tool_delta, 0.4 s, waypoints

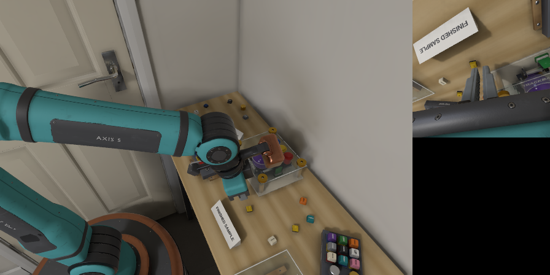R 53 572 366, 26 96 4, -13 -1 99, 7. Camera 632, -5 70 71, 100 7 0

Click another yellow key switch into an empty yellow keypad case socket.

R492482508502499502501
